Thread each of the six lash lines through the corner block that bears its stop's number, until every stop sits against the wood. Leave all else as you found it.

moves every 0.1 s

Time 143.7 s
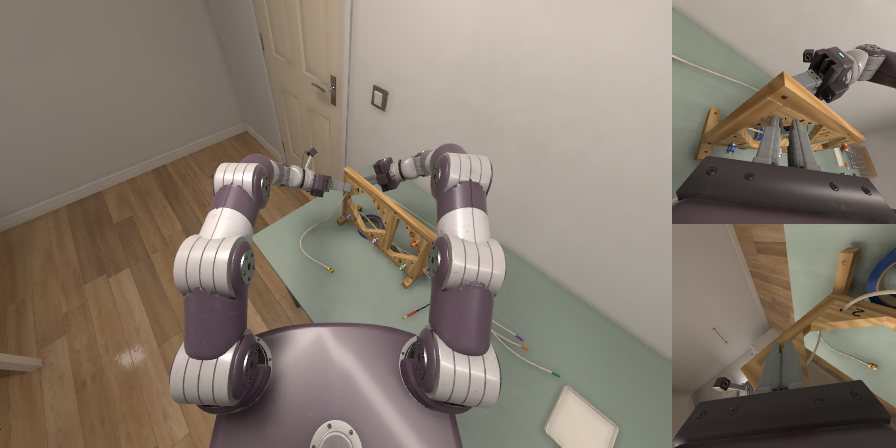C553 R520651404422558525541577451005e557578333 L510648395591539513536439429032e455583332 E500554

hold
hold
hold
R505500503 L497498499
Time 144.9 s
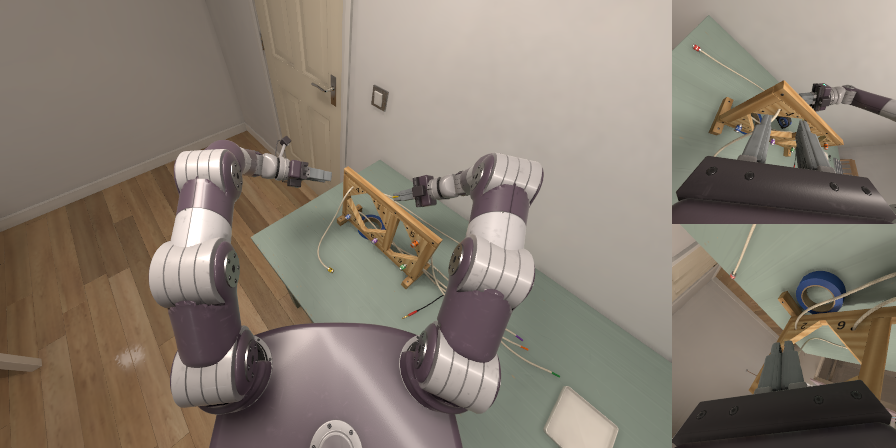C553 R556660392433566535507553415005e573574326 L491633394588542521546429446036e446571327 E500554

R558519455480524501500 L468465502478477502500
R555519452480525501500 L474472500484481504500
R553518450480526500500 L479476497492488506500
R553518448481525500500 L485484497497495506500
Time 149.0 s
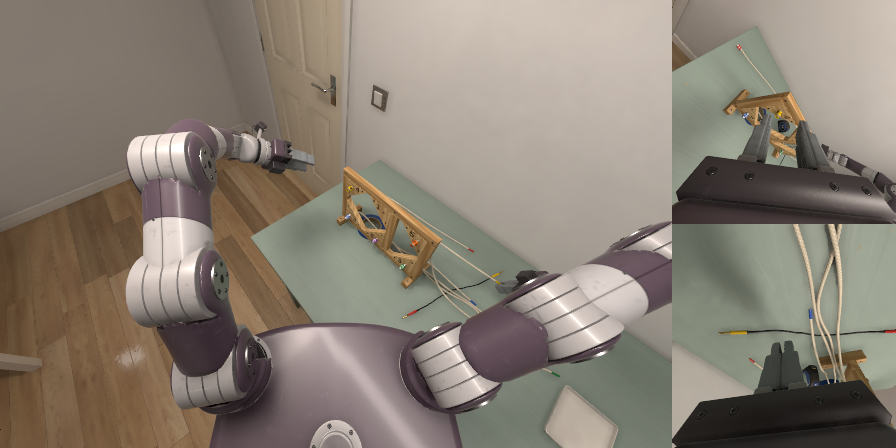C553 R629685322475590535419500442005e610573287 L479621394578553532561426473036e443556316 E500554

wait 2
R499498500
R496498500500501500500
R488503498501502500500
R478510495502504501500
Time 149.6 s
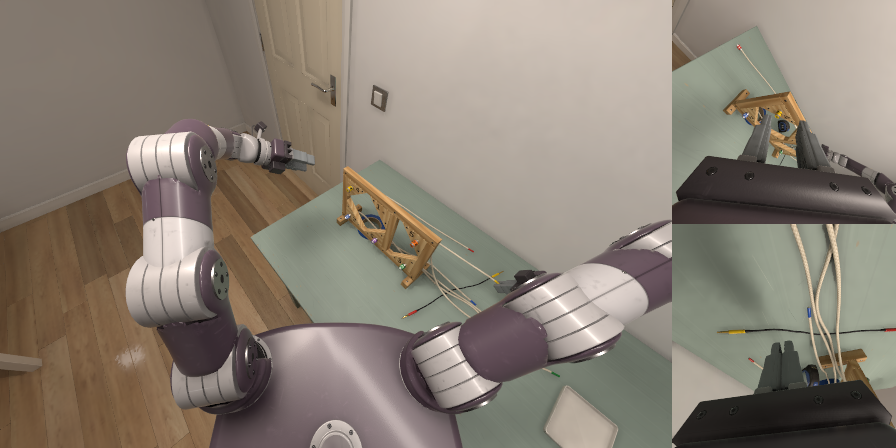C553 R627685322476590535418500443005e609572288 L479621394578553532562426473036e443557316 E500554

R470515493502505501500
R467517492503506501500
R465517492503506502500
R467517492503506502500
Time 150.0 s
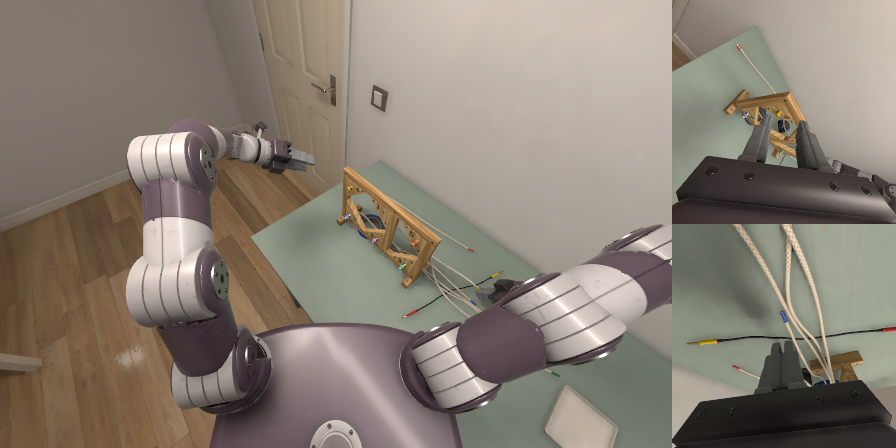C553 R613692319477588541413500450005e608575287 L479621395578553532562426473036e443557316 E500554

R473513493502505501500
R480510494502503501531
R489504497
hold
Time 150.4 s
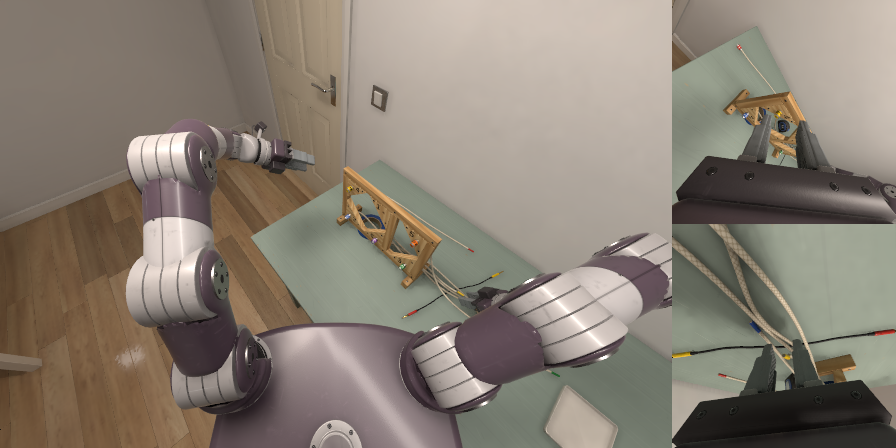C553 R605697317478587544411500454036e608578287 L479621395578553532562426473036e443557317 E500554

R499499499500500500500
R499497499
R500486501501500500500
R500472504502499501500
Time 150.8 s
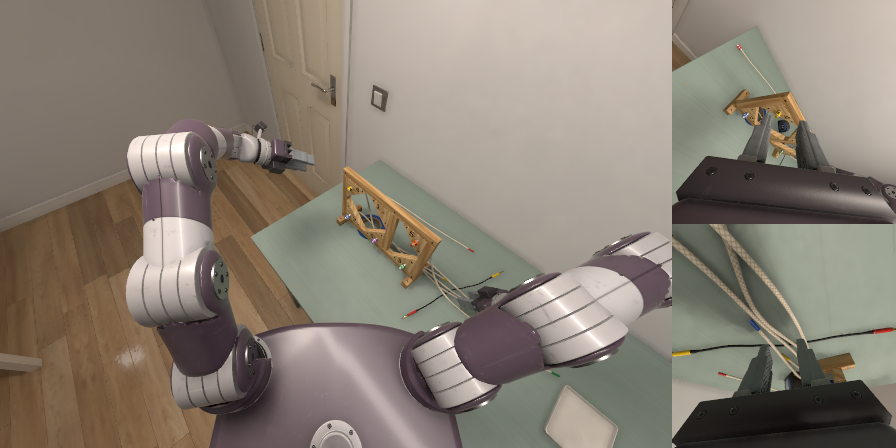C553 R605696317477587544411500454036e607576286 L479621395578553532562426473036e443557316 E500554

R495458513503494503500
R489451523505489505500
R481453535505482508500
R475458542505477510500
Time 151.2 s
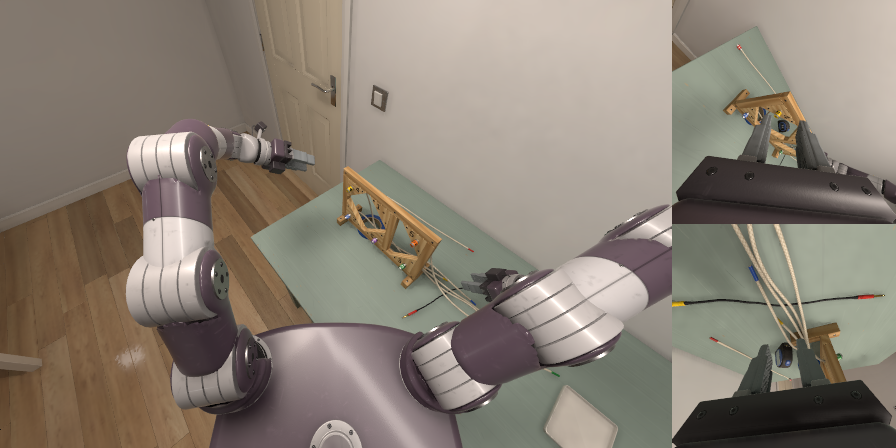C553 R601677327466582545419498442036e601564290 L479621395578553532561426473036e443557317 E500554

R473457541503477509500
R475456534502481507500
R480461524502485505500
R485472516502489504500
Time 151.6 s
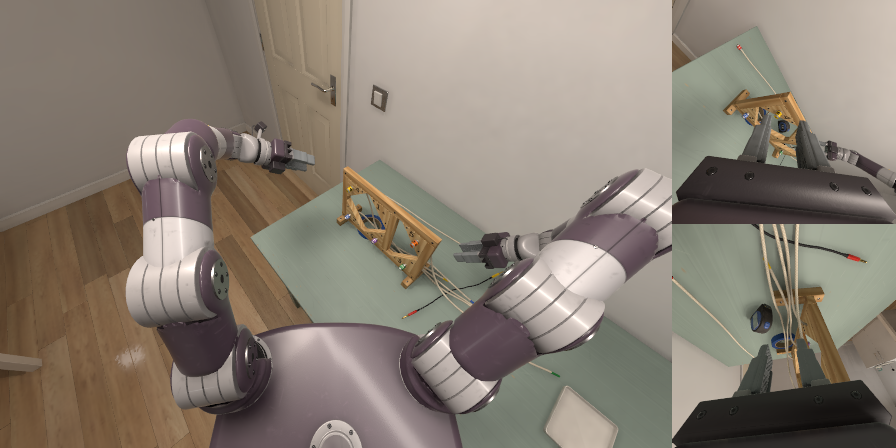C553 R593662340448578536436493423036e592558297 L479621394578554532562426473036e443556316 E500554

R491485508502494503500
hold
hold
R499499499
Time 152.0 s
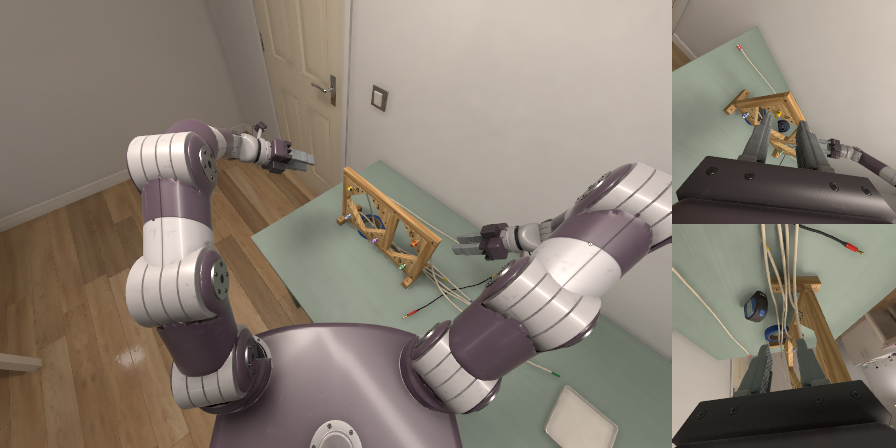C553 R590657344443575533443493418036e591557298 L479621394578553532562426473036e443556316 E500554

hold
hold
hold
hold
B500500498
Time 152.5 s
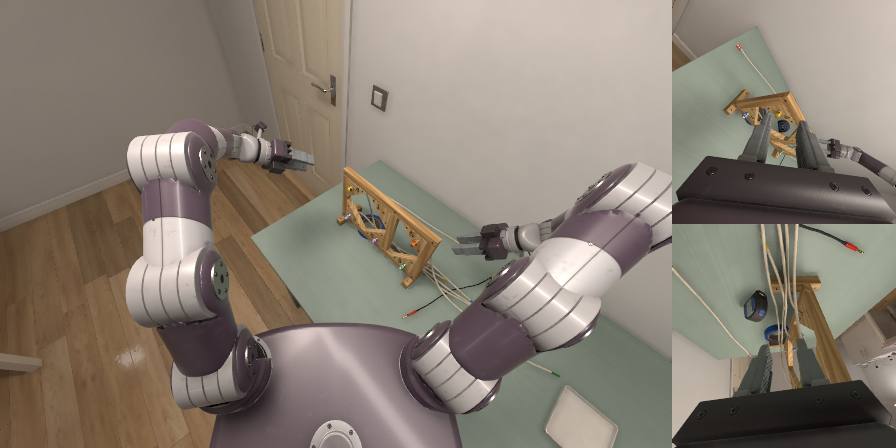C553 R590657344443575534442493418036e591557298 L479621394578553532562426473036e443556316 E500554

B502499491
B504498480
B506497469
B508496458
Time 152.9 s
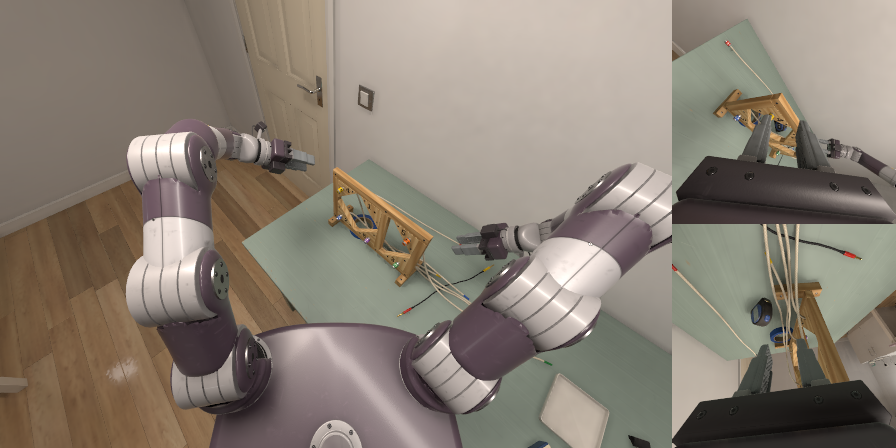C553 R590657344443575533442493419036e591557299 L480621395578553532561426473036e442557315 E500554

B510496449
B511495441
B512494434
B513493428
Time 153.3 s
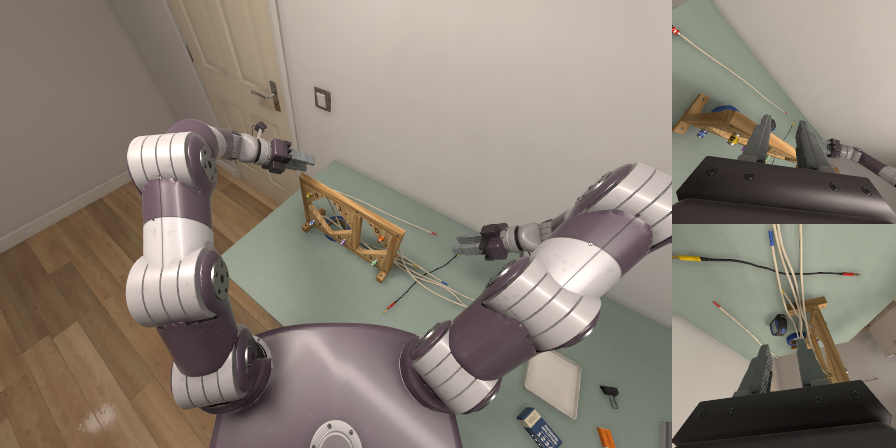C553 R590657344443575534442493419036e590557300 L480621394578553532561426473036e441557314 E500554

B515492422
B515492419
B515492417
B515492418
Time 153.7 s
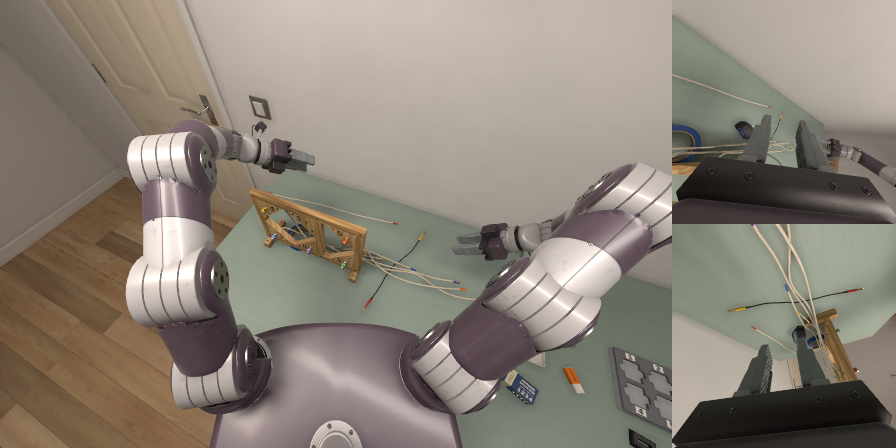C553 R590657344443575533442493419036e590557300 L479621394578554532561426473036e441557313 E500554

B515492420
B514493423
B514493427
B513494433
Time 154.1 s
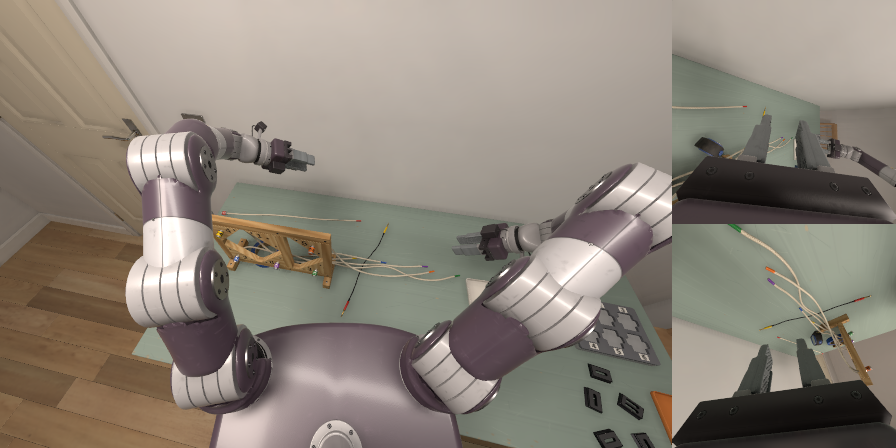C553 R590657344443575534442493419036e590557299 L479621394578554532562426473036e441556314 E500554

B511494440
B509495448
B508496457
B506497467
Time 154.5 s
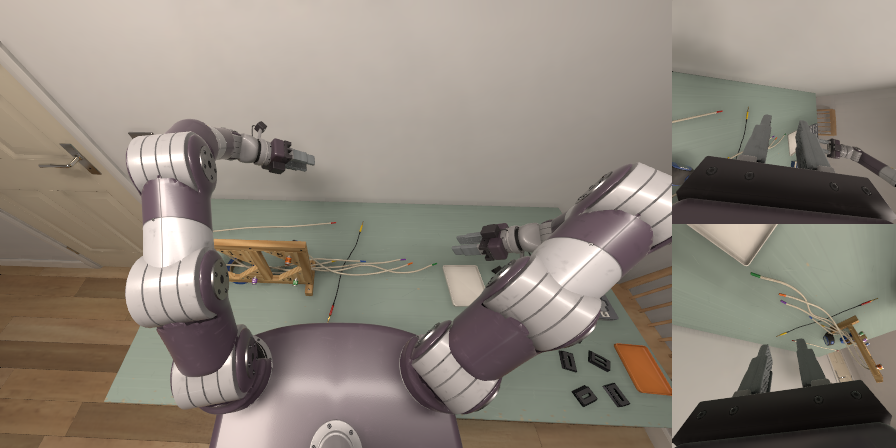C553 R590657344443575534442493419036e590557299 L479621394578554532562426473036e442556315 E500554

B504498478
B502499489
hold
hold
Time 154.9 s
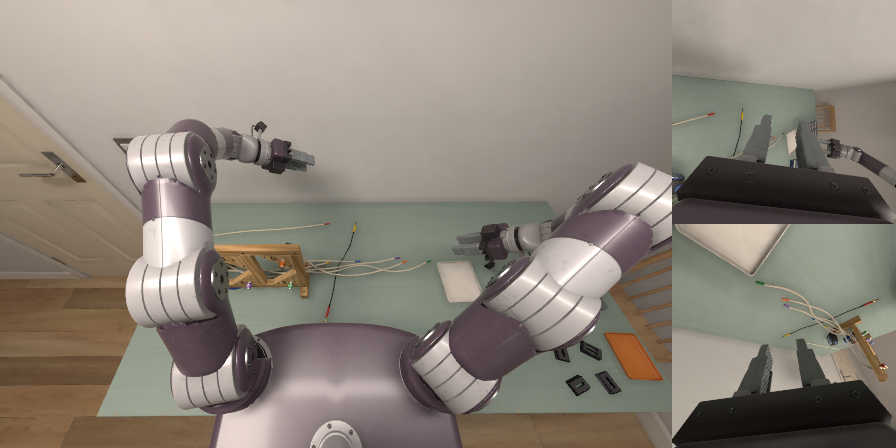C553 R590657344443575534442493418036e591557298 L479621394578553532562426473036e443556316 E500554

hold
hold
L500514500504504504516
L500530501509509508500
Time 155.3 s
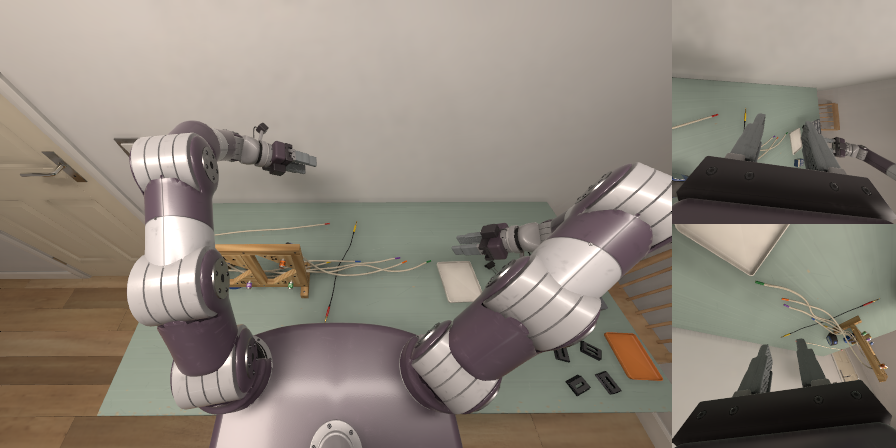C553 R590657344443575534442493418036e591557298 L480625395577555531563429468052e443557317 E500554

L500547503513513511500
L500558504516516514500
L500563503518518515500
L500564502519519516500
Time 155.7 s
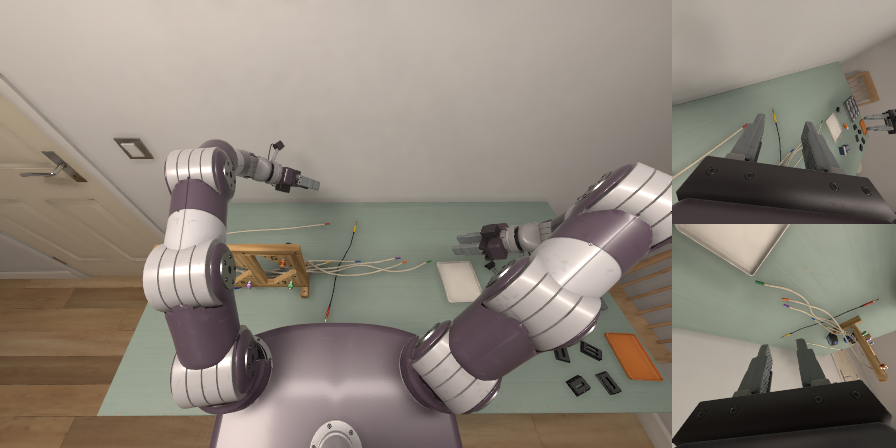C553 R590657344443575533442493419036e591557298 L480650396573563526563453438052e444569325 E500554

L499564502519518515500
L499564503518517515500
L499560502518517516500
L499555500517517517500
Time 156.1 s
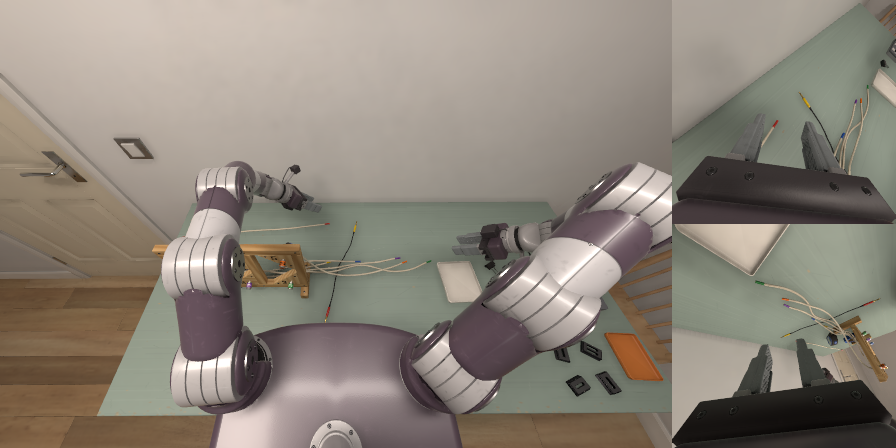C553 R590657344443575534442493419036e591557298 L480676397565572525550485415052e446585332 E500554

L498554499513513513500
L498553499509508509500
L498543498505504505500
L498529498
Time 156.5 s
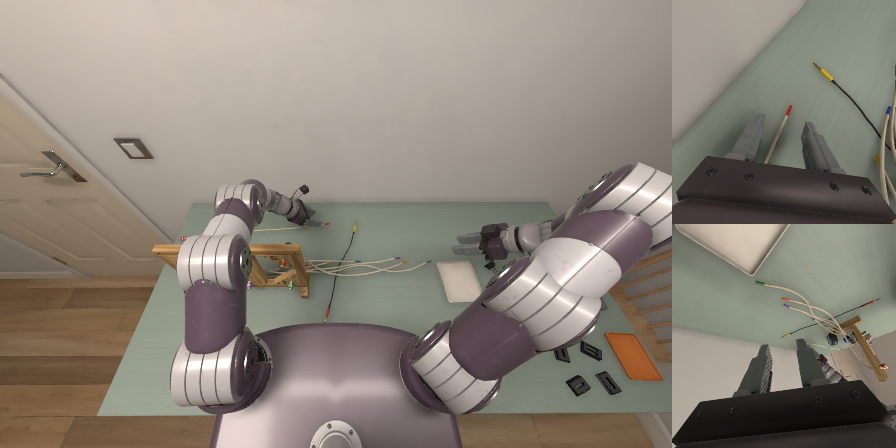C553 R590657344443575534442493419036e591557298 L480696397559576525540499408052e448599335 E500554

L498514498
hold
L499499499
hold
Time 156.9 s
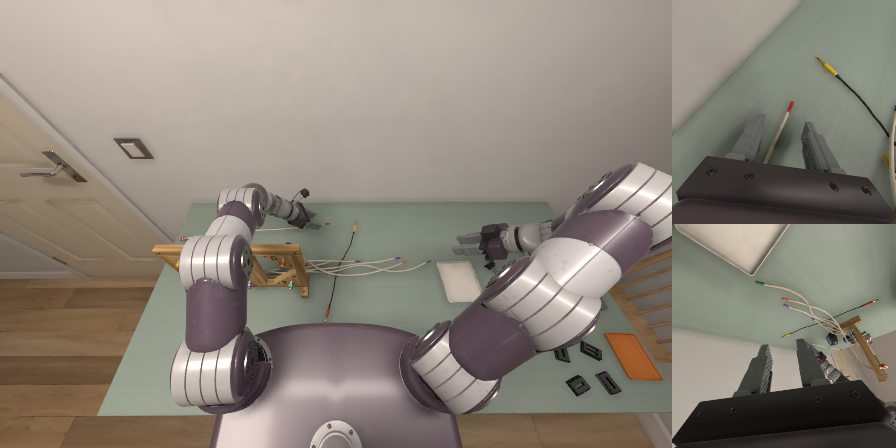C553 R590657344443575534442493419036e591557298 L480698397559577526541500409052e448602335 E500554

hold
hold
L500499500
hold
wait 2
